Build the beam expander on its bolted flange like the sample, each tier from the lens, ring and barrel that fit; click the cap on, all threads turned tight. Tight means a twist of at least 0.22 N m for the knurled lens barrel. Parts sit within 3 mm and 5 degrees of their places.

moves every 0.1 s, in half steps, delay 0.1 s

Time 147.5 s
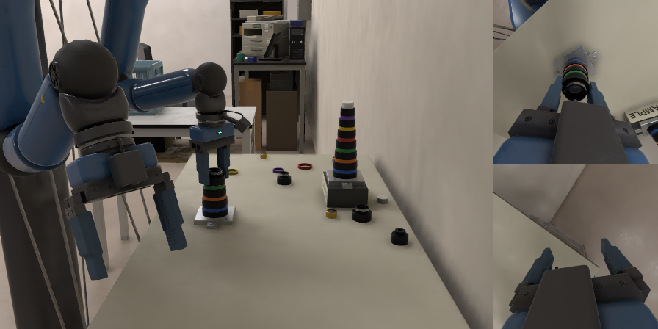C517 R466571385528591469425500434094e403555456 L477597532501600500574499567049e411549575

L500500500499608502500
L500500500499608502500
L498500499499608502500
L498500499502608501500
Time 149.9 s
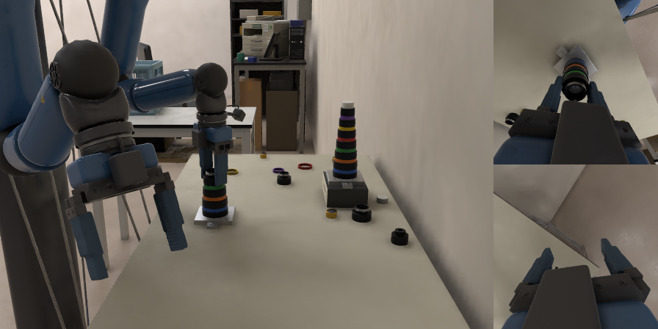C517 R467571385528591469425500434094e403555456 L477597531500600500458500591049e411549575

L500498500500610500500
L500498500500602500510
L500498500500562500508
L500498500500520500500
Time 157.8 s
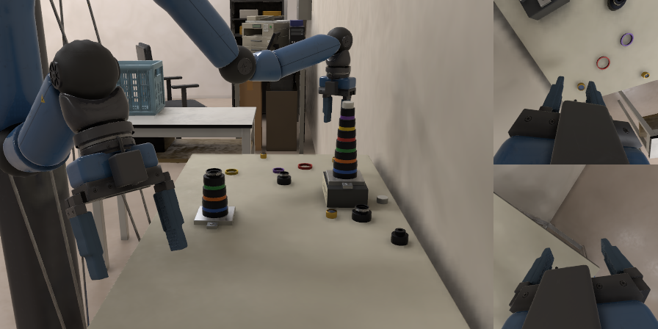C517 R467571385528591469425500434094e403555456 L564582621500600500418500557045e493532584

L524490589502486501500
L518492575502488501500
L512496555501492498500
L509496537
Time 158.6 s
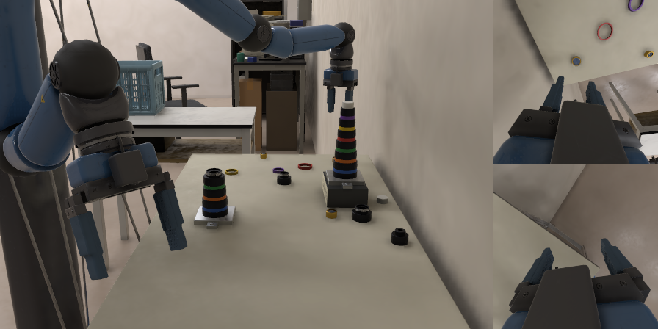C517 R467571385528591469425500434094e403555456 L569580641500600500413500550045e502517597

hold
R500500500 L500502500
R500508500e500508500 L500508500e501508498
R500520500e500522500 L500520500e501522498
R500534500e500536500 L499534498e501536498
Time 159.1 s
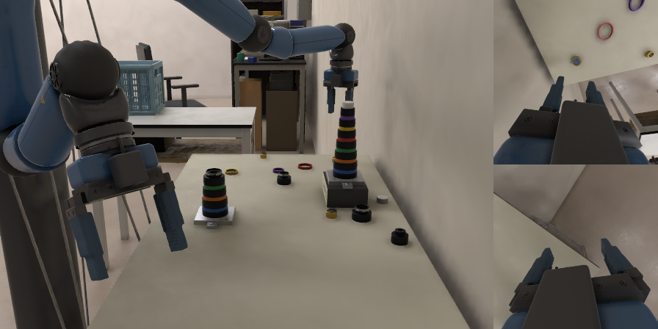C517 R467573385528591469425500434094e403557456 L569582641501600500413500550045e502519597

R500544500e498540501 L500544500e500542500
R500550500e497542503 L500550500e500540500
R500548500e497540503 L500548500e500540500
R498542499e499540502 L500542500e500540500
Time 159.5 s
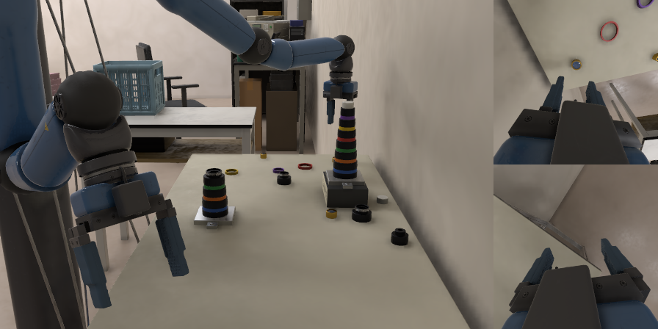C517 R467583385528591469425500434094e403567457 L569592641500600500413500550045e502528597

R498538499e500540500 L500538500e500540500
R500538500e500540500 L500538500e500540500
R500536500e501540498 L500536500e500540500
R500538500e500540500 L500538500e500540500
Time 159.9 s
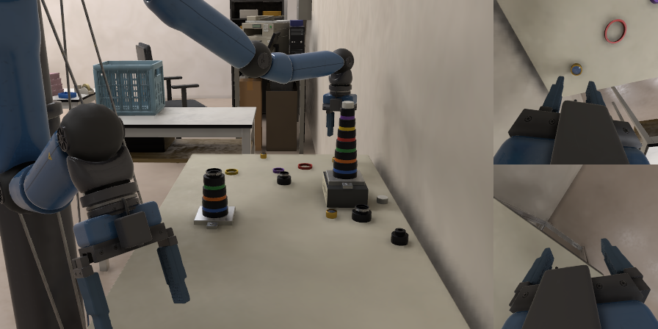C517 R467592385528591469425500434094e403576457 L569601641500600500413500550045e502537597

R500540500e500540500 L500540500e500540500
R500536500e501540498 L500536500e500542500
R500526500e505540495 L500526500e498542499
R500512500e503524495 Le500526500
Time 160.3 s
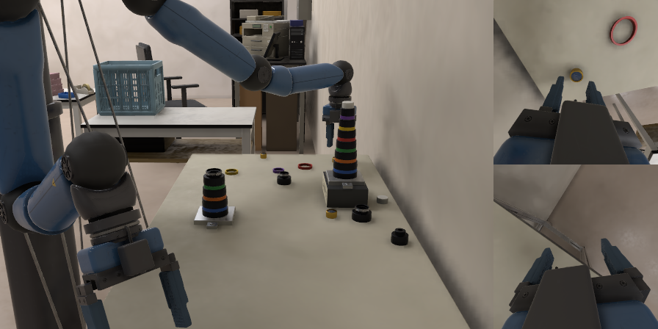C517 R467600385528591469425500434094e403585456 L569609641501600500413500550045e502546597

L498502499
hold
hold
hold
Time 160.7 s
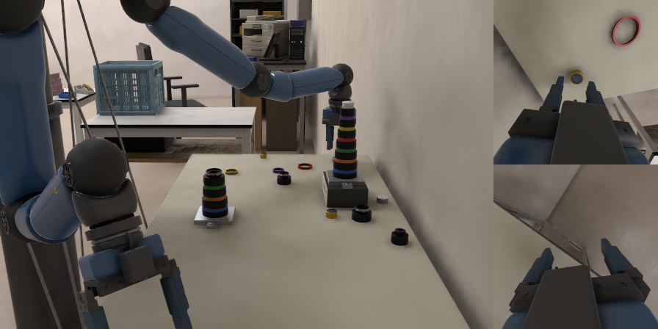C517 R467601385528591468425500434094e404585456 L569610641500600500413500550045e502547597

hold
hold
hold
L499512502
L499526502
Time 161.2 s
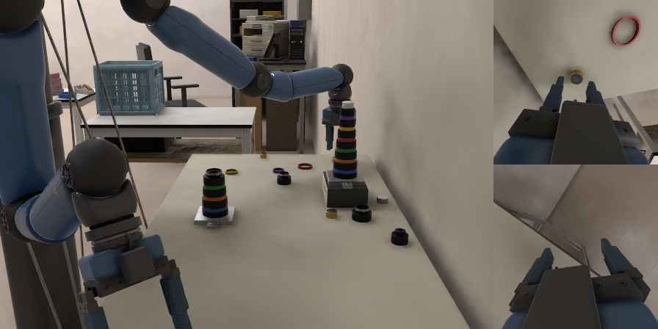C517 R467601385528591469425500434094e403585456 L569611641501600500413500550045e502547597

L498530501
L500528500
L500522500
L500514500
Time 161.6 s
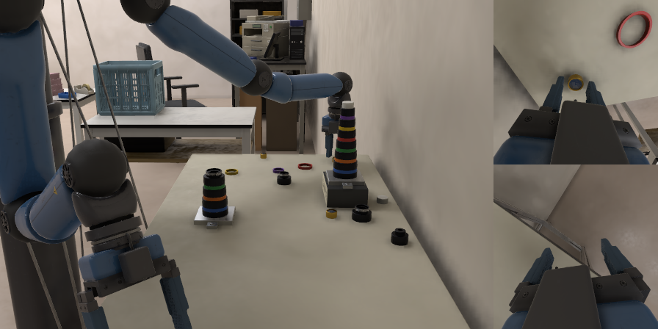C517 R467601385528591469425500434094e403585456 L568618641500600500413500550045e502546598

hold
hold
L500500500500500500477
L500500500
hold
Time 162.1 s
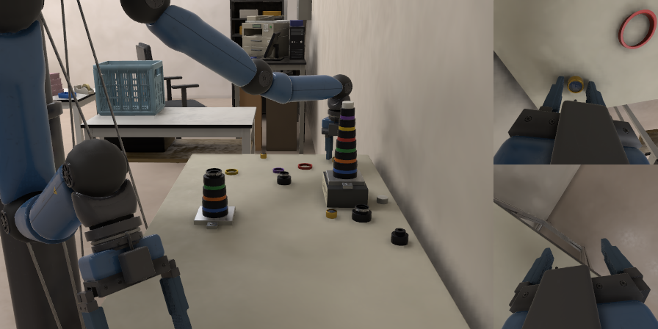C517 R467601385528591469425500434094e403585456 L568619641500600500413500550045e503545598

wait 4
L500500500500500500490
hold
hold
hold
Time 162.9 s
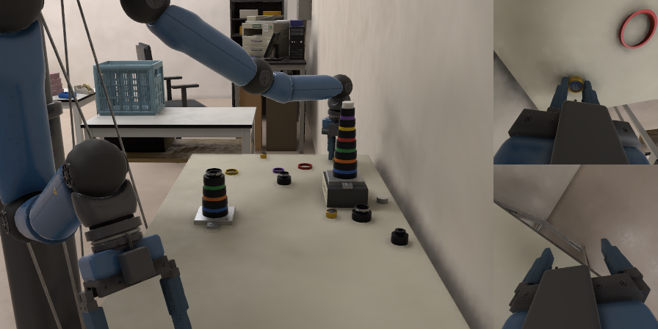C517 R467601385528591469425500434094e403585456 L568618641500600500413500550030e503545598

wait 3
R500496500 L500496500
R500488500e500488500 L500488500e501490498
R500476500e499474502 L500474500e500474500
R498464499e499462502 L500462500e500464500
R498454499e502460499 L498452499e499462498
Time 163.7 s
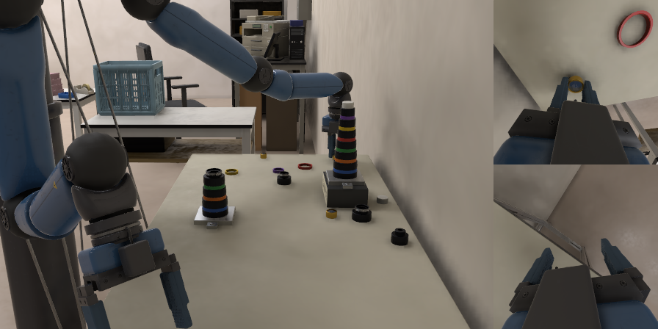C517 R467597385528591468425500434094e404580456 L569614641500600500413500550030e503540598

R498448499e503458497 L498448499e499464498
R500454500e502460499 L500454500e500460500
R500460500e500460500 L500460500e500460500
R500462500e500460500 L500460500e500460500
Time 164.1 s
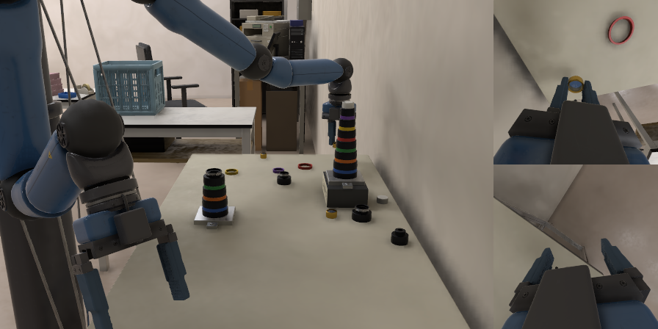C517 R467587385528591469425500434094e404571455 L568604641500600500413500550030e502532598

R500460500e500460500 L500458500e500460500
R500460500e500460500 L500458500e500460500
R500460500e500460500 L500458500e500460500
R500460500e500460500 L500460500e500460500
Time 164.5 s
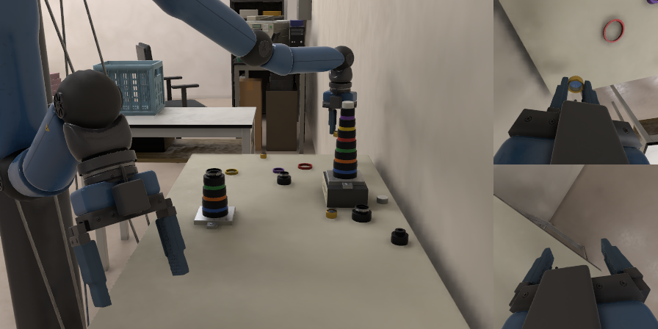C517 R467578385528591469425500434094e404562455 L569595641500600500413500550030e502523598

R500462500e499460502 L500462500e500460500
R498462499e499460502 L498462499e500460500
R498460499e499460502 L498460499e500460500
R500460500e500460500 L500460500e500460500
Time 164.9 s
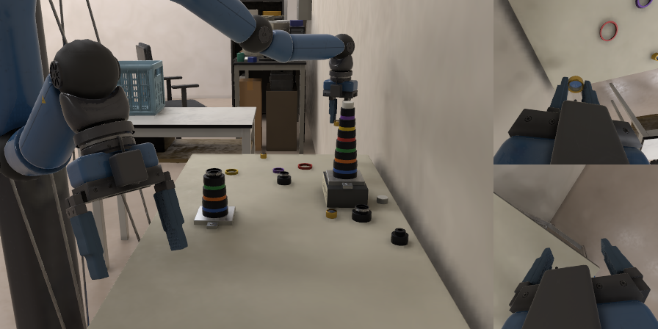C517 R467569385528591469425500434094e404553455 L568586641500600500413500550030e502514597

R500464500e498460501 L500464500e502460501
R500474500e495462505 L500474500e502458501
R500488500e497478505 L500486500e502474501
hold
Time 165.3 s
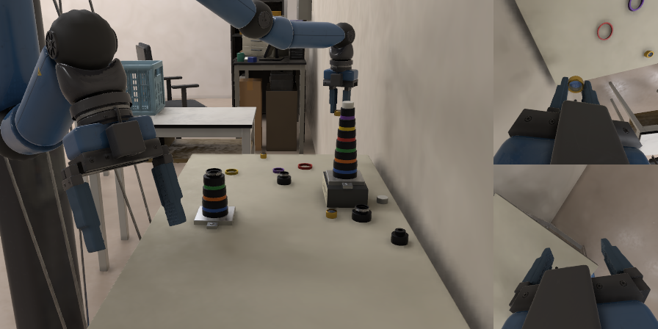C517 R467562385528591468425500434094e403546456 L568579641500600500413500550030e503506598

hold
hold
hold
L492492492500496500500
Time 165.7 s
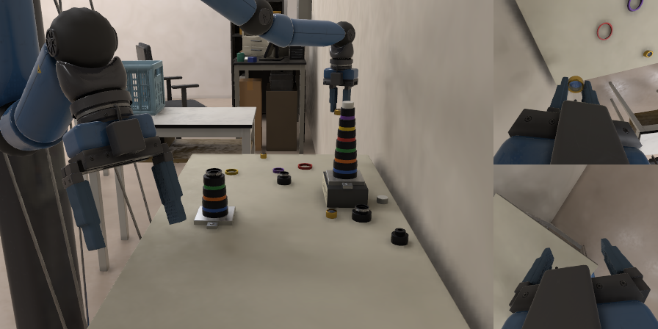C517 R467562385528591469425500434094e403546456 L569579641500600500413500550030e503506598

L483488479500490500500
L467492460500486500500
L453498442500484500500
L441504427499482502500
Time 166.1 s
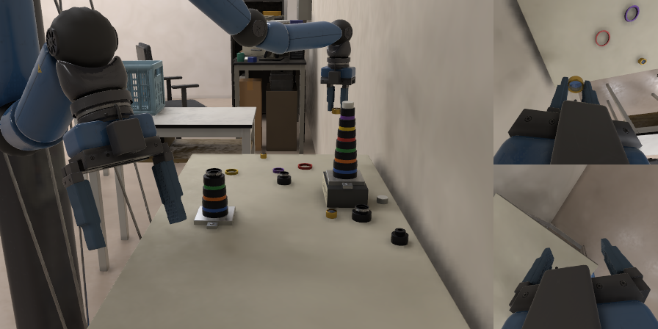C517 R467562385528591468425500434094e403546456 L563578635501600500409501542030e493521590

L434506419499482502500
L433508416499482502500
L433508416498482501500
L432506418498482501500
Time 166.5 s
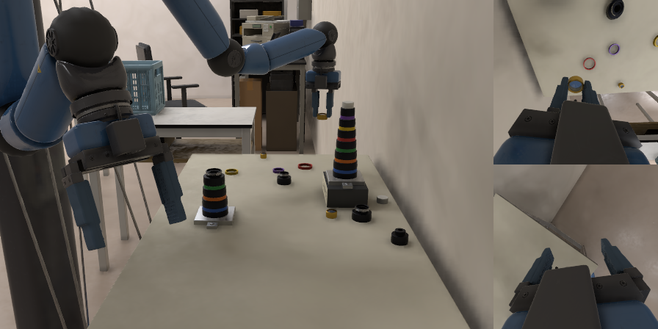C517 R467562385528591468425500434094e403546456 L549579617501600501404500529030e478535577

L433506416500480500500
L433508416500480500500
L433508416498482501500
L433508416498482501500
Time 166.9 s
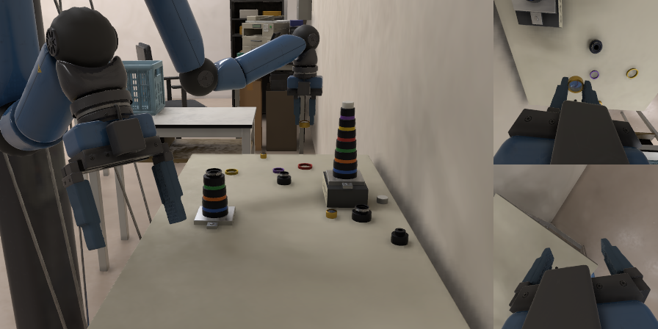C517 R467562385528591468425500434094e403546456 L534581599501600501401501515030e461543565

L433508416499482502500
L432508418499482502500
L432508418498482499500
L433506416498482499500
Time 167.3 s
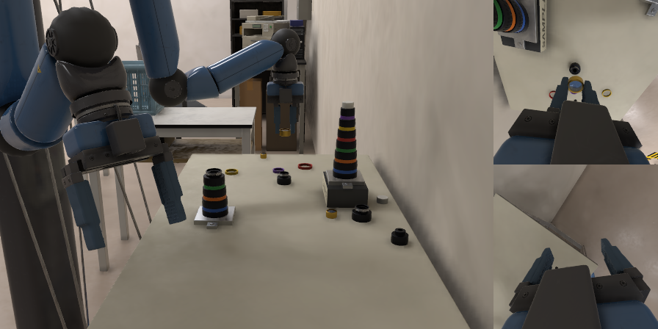C517 R467562385528591468425500434094e403546456 L518582581500600501400500501030e442546557

L433506416499482502500
L432508418499482502500
L432508418498480499500
L435508417498480499500
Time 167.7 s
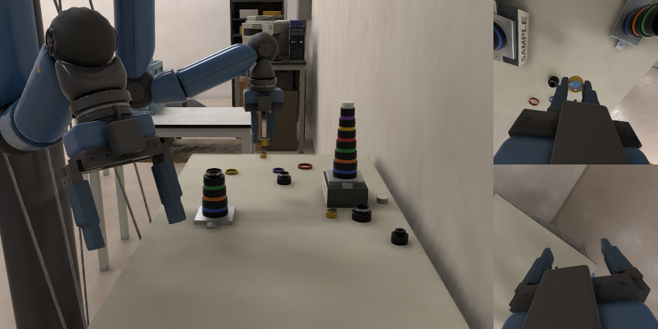C517 R467562385528591469425500434094e403546456 L503584563500600501401500487030e424545555

L435508417498482501500
L433508416498482501500
L434508419498482499500
L443508427498484499500
